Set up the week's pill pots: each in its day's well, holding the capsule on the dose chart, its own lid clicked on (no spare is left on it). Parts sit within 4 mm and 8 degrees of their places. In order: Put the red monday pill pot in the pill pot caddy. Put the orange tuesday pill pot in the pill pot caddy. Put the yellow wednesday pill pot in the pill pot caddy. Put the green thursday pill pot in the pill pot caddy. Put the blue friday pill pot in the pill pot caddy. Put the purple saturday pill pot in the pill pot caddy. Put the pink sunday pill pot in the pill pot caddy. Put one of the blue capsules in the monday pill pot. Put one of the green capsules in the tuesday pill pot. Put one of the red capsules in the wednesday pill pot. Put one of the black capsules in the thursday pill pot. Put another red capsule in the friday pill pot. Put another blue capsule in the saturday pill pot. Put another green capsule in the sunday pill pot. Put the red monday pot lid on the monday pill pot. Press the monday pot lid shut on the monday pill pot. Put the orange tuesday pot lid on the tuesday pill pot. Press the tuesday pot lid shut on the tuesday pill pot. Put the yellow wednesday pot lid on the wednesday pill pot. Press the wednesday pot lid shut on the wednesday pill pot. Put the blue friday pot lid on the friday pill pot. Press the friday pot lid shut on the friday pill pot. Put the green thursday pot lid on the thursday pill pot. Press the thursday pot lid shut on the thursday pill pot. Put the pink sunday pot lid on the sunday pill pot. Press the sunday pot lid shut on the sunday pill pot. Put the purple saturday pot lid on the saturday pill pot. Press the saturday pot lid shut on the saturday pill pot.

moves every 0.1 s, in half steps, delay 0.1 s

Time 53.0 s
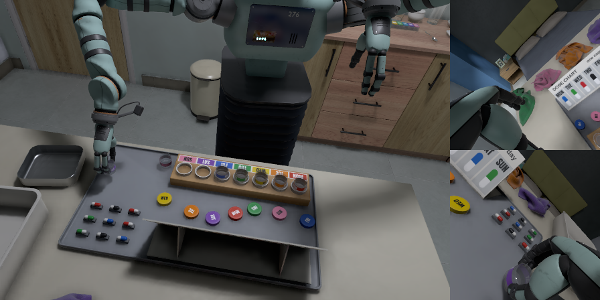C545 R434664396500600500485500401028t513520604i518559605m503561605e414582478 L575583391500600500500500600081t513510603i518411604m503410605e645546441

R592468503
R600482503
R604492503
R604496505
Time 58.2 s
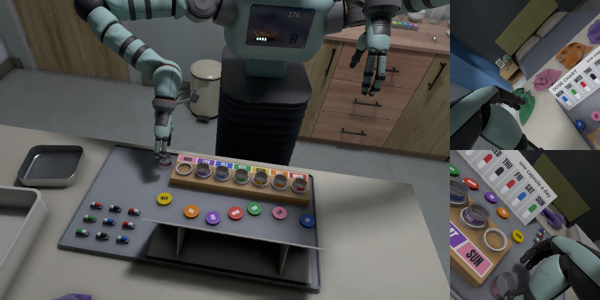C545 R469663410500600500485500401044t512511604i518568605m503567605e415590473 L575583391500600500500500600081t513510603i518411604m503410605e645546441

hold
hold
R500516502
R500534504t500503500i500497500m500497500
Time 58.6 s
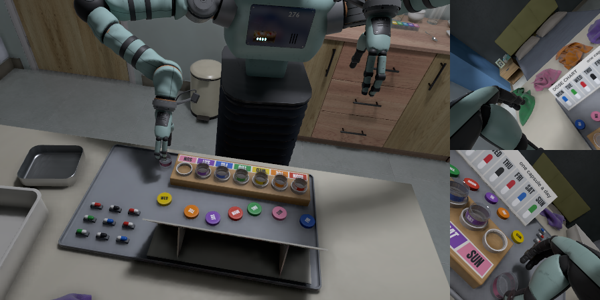C545 R469664410500600500485500401044t512511604i518568605m503567605e416590473 L575583391500600500500500600081t513510603i518411604m503410605e645546441

R500536504t500504500i500498500m501499500
R500528502t501509499i500495499m501497499
R500518502t500504500i500496500m500495500
R502508502t500504500i500495500
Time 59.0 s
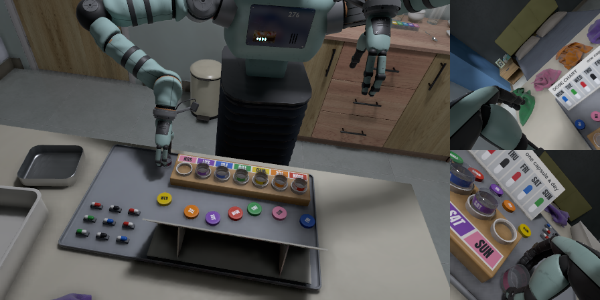C545 R469672411500600500485500401035t513517604i518564605m504565605e416596472 L575583391500600500500500600081t513510603i518411604m503410605e645546441

R502502502t500503500m500496500
Rt500503500i500496500m500501500
Rt500502500i500499500m500499500
Rt500508499i500495499m500496499
Rt501513497i499492498m500494498
Rt501510498i499494499m500495499
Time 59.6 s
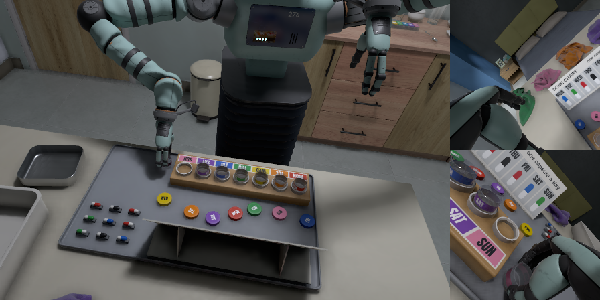C545 R469673411500600500485500401030t513519604i518561605m503562605e416597472 L575583391500600500500500600081t513510603i518411604m503410605e645546441

Rt501510498i500493499m500495499
Rt501510498
R502494502t501511498i500492499m501494499
R502480502
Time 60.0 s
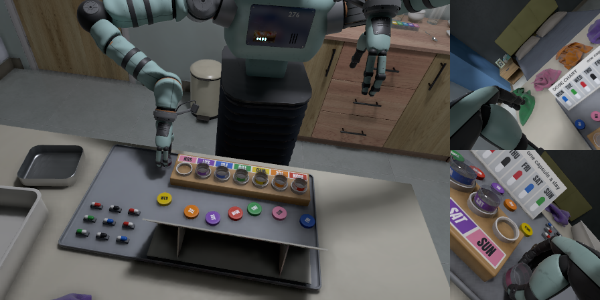C545 R469673411500600500485500401029t513519604i518560605m503561605e416597472 L575583391500600500500500600081t513510603i518411604m503410605e645546441

R504460500t501512497
R516442492
R529434481t501513497
R549452465i499492498
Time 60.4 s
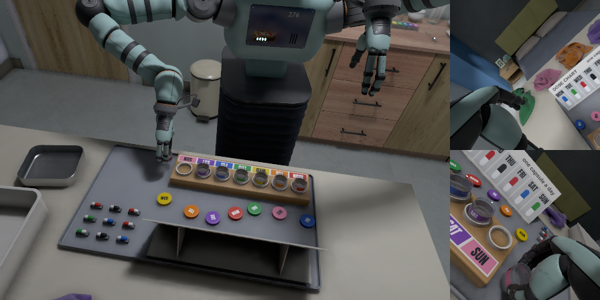C545 R470665410500600500485500401029t513519604i518560605m504561605e416593472 L575583391500600500500500600081t513510603i518411604m503410605e645546441

R561478454t501514497e528536433
R553496461
R537506475t501515496i499491498m500494498
R518504490
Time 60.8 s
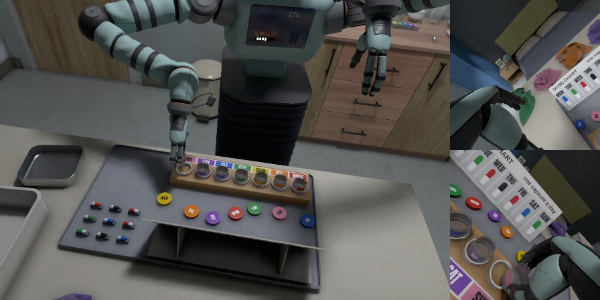C545 R482659401500600500485500401028t513519604i518560605m504561605e421598460 L575583390500600500500500600081t513510603i518411604m503410605e645546441

hold
hold
hold
R502498502
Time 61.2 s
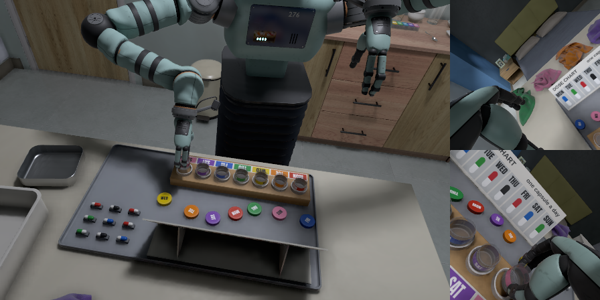C545 R484660399500600500485500401028t513519604i517560605m503561605e422600458 L575583391500600500500500600081t513510603i518411604m503410605e645546441

hold
R502502502
R502508502
R502514502
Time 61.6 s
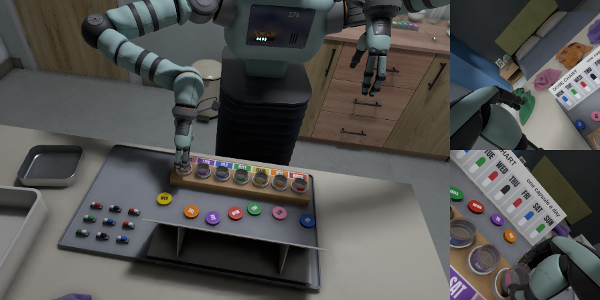C545 R484661399500600500485500401028t513519604i517560605m503561605e423601458 L575583390500600500500500600081t513510603i518411604m503410605e645546441

R500516502
R500512500t500508498i500495499m500497499
R500508500t499500500i500499500m500499500
R502504502t500499500i500501500m500501500
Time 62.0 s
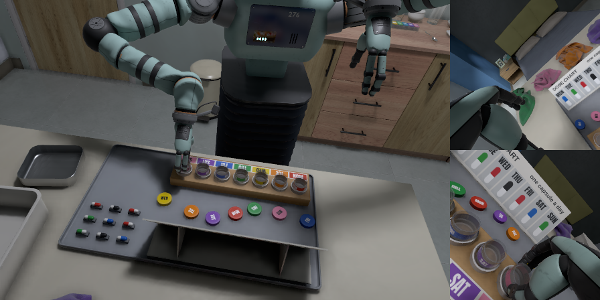C545 R484665399500600500485500401029t513519604i518560605m503561605e423603458 L575583391500600500500500600081t513510603i518411604m503410605e645546441

Rt500499500i500502500m500502500
Rt500499500i500503500m500503500
Rt500498500i500503500m500503500
R500496502t500495500i500505500m500504500
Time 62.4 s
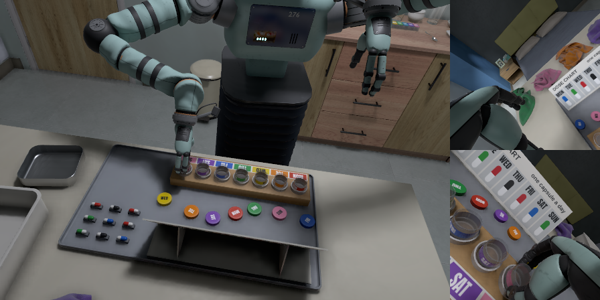C545 R484665399500600500485500401033t513517604i518562605m503563605e423604458 L575583391500600500500500600081t513510603i518411604m503410605e645546441

hold
R500486502i500502500
R502462502m501500500
R502456502
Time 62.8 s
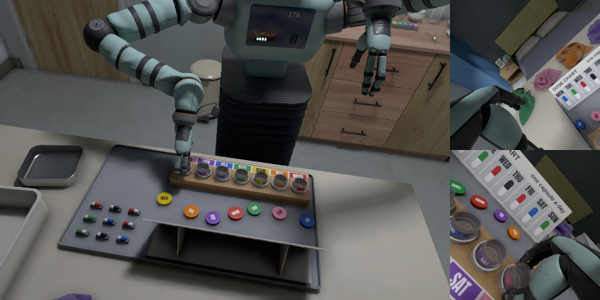C545 R484664399500600500485500401041t513513604i518566605m503567605e423603458 L575583391500600500500500600081t513510603i518411604m503410605e645546441

R500476502
hold
hold
hold
hold
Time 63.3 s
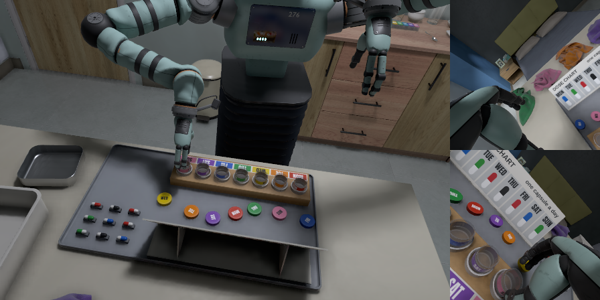C545 R484659399500600500485500401042t513512604i518566605m504567605e422600458 L575583391500600500500500600081t513510603i518411604m503410605e645546441

Ri500501500
Rt500495501i499506501m500493498
Rt500487501i497514501m500480485
Rt500481500i496519499m501474469
R502496502t500483498i496516497m501480465
Rm501490476
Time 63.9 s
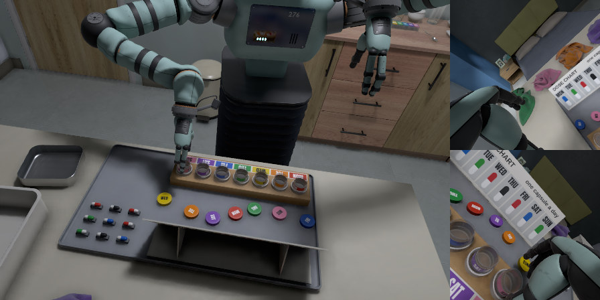C545 R484659399500600500485500401054t513497605i514584606m504542582e422600458 L575583391500600500500500600081t513510603i518411604m503410605e645546441

Ri499503499
Rm500499494
hold
R496494498t500508501i500496501
